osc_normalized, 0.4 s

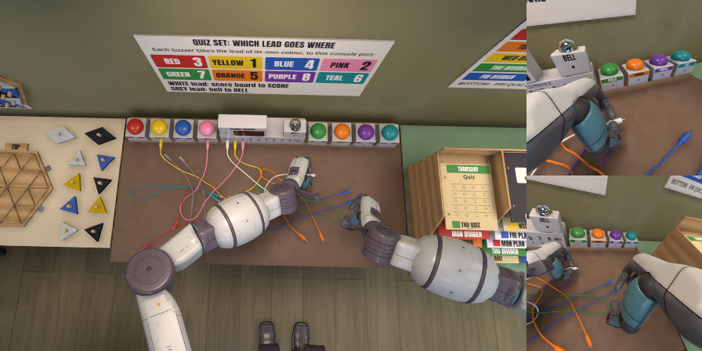R 662 -143 161, -4 29 -96, 83 -52 -19, 10, tips 24 37 133, 26 80 136, 9 54 92. L 822 -32 40, 3 -44 -90, -100 -4 -1, 0, tips 25 -43 133, 28 -68 136, 9 -56 78. Base. Camera 550 147 1236, 22 0 -98, 3 -100 1

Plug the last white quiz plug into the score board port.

[0.000, 0.000, 0.000, 0.000, 0.000, 0.000, 0.83, 0.000, 0.000, 0.000, 0.000, 0.000, 0.000, 0.000, 0.000, 0.000, -0.126, 0.081, 0.138, 0.000, 0.000, 0.000, 1.00, -0.002, -0.022, -0.007, 0.004, 0.016, -0.009, 0.000, 0.000, 0.000, 0.000, 0.000, 0.000]
